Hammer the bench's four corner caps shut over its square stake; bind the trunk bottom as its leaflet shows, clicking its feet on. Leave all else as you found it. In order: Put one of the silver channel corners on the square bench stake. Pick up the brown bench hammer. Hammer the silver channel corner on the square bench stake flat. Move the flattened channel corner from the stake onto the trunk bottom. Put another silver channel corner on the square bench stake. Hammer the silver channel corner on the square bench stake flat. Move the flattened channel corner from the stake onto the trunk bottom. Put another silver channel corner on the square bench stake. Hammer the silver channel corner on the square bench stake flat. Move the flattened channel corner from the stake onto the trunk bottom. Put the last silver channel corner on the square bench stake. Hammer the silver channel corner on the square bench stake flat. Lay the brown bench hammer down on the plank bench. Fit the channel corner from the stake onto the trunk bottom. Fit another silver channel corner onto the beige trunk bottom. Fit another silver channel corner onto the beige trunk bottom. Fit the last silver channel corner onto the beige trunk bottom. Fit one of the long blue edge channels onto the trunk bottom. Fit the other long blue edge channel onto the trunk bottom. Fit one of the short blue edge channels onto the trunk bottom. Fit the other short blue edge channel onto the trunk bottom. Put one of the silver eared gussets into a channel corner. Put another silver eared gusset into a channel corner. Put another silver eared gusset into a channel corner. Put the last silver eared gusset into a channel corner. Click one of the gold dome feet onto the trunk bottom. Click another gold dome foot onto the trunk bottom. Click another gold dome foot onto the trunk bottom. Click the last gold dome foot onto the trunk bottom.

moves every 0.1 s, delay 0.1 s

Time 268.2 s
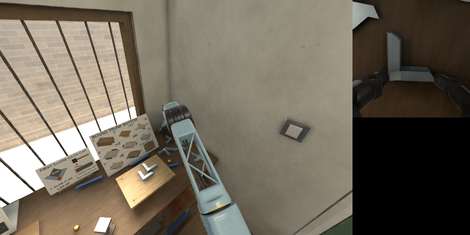C533 R483700481500600500425500566071t500452676i530610669m500546678r470608669e503583377 E488533

R500472499r500492505
R501463495i500500499r500492504e498479489
R501454483500501500500
R501452469500503500500
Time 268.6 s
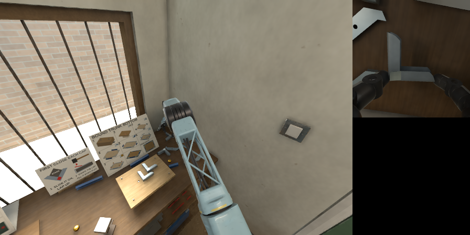C533 R483687480500600500425500566071t500452676i530605672m500547678r470598675e503573372 E488533

R502459455500505500500t500508499r500497501
R502472446499507499500
R501485439499508499500
R499492435499508500500
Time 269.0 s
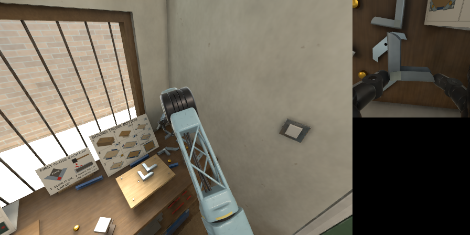C533 R484673464500600501429499570071t500452676i530602674m500547678r470595676e503556360 E488533

R499497433499508500500
R498499434498509499500e495466458
R496500434498509499500e495470458
R494500434499509500500e497471458
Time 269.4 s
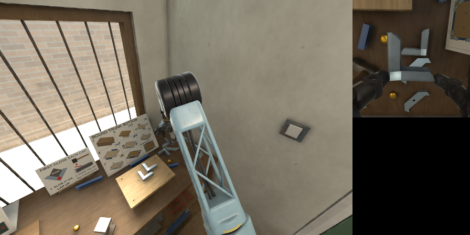C533 R484672434500600501439499579071t500452676i530602674m500547678r470595676e502535338 E488533

R493500434499510500500
R492499434499510499500
R490500435499510499500
R488500435499510500500
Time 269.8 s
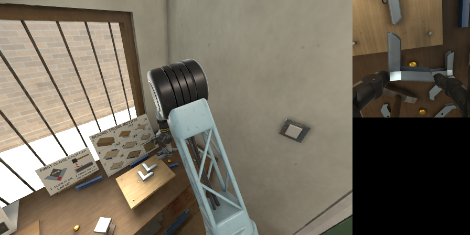C533 R481672410500600501449499586071t500452676i530602674m500547678r470595676e502527324 E488533

R486500436499511500500
R484500436499511499500
R482499437499510499500
R480500438499510500500
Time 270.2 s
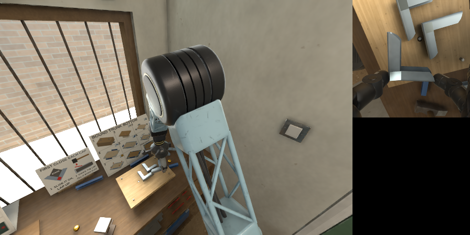C533 R476672383500600501463499593071t500452676i530602674m500547678r470595676e504519308 E488533

R477500439499510500500
R474500440499510500500
R471499441499510500500e501494469
R469499442499509500500
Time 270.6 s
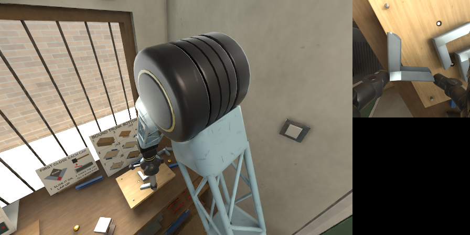C533 R466672355500600501479499598071t500452676i530602674m500547678r470595676e507514291 E488533

R465500443499509500500
R463500445499509500500
R460500449499509500500
R458500451500508500500
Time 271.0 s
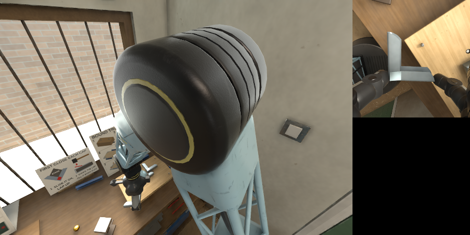C533 R452672331501600500493500600071t500452676i530602674m500547678r470595676e505513281 E488533

R454504454500507501500
R453509458499507501500
R461522467499506501500e464515487
R471534478499504501500
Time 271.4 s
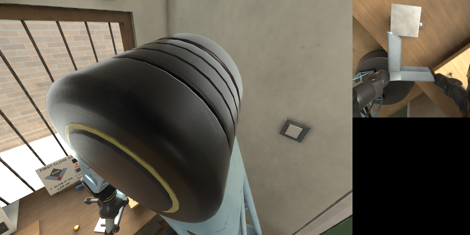C533 R433674313501600500503500600071t500452676i530602674m500547678r470595676e494517273 E488533

R484535489
R495528497
R501516501500500501500
hold
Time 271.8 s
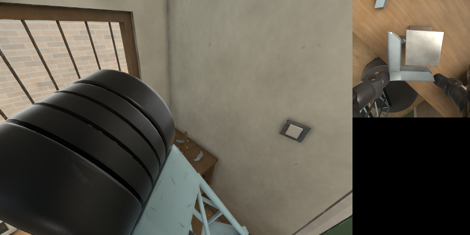C533 R428687308501600500506500600071t500452676i530602674m500547678r470595676e482523274 E488533

hold
R501500500
hold
R498500502500500501500
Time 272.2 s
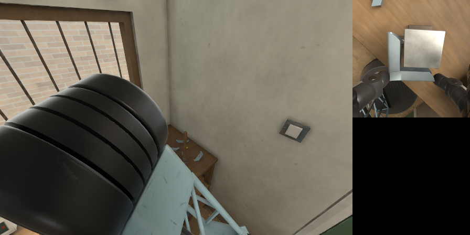C533 R428688308500600500506500600071t500452676i530602674m500547678r470595676e482523274 E488533

R496500505501500501500
R495500506
R496500506
R495499507
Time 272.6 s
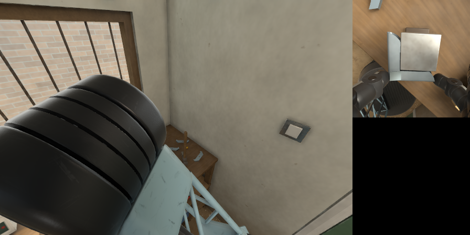C533 R426688310499600501506499600071t500452676i530602674m500546678r470595676e482523274 E488533

R494500508
R493500508
R493500508
hold
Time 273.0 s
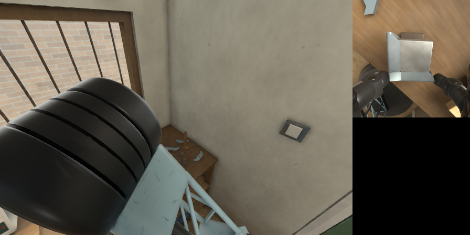C533 R424688313499600501506499600071t500452676i530602674m500546678r470595676e480524276 E488533

R498500502t500506500i500506497m500489499
Rt500503500i500502499m500496500
Rt500501500i500499500m500501500
Rt500500499
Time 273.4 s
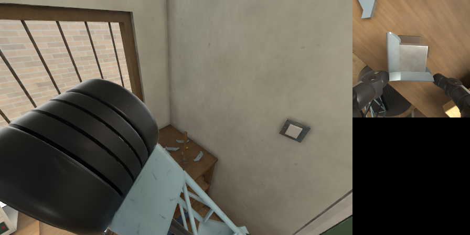C533 R423688314499600501506499600073t500451676i530603674m500547678r470595676e480525276 E488533

Rt500499500i500498501m500501500
Rm500501500
Rt500497500i500504498m500503500r500505497
Rt500494500i500508495m500506500r500512494
Rt500493500i500513491m500506500r500520489
Rt500495500i500514489r500519488
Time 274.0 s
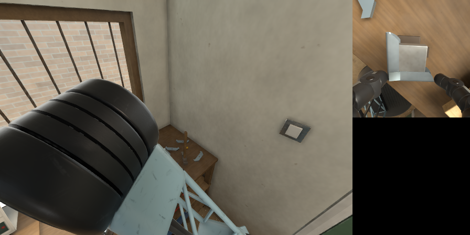C533 R423688314499600501506499600079t500448676i530606672m500550678r470600674e479525276 E488533

Rt500498500i500513490r500515489
Ri500509492r500510492
R500499500i500506495r500507495
R500493500r500504497
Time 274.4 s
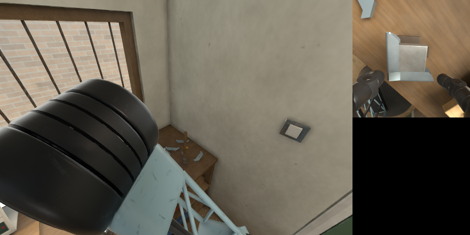C533 R423688314499600501506499600087t500444676i530622660m500554678r470622659e480525276 E488533

R500486500i500505496
R501482500i500503497
R500483500
R500489500
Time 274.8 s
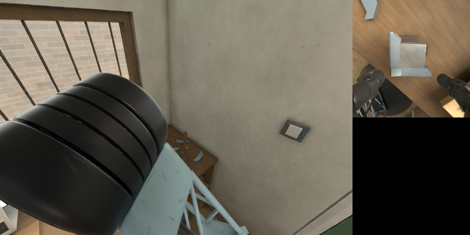C533 R423682314499600501506499600087t500444676i530624657m500554678r470625657e484522275 E488533

R500495500500501500500
hold
R500500500500500500500
hold
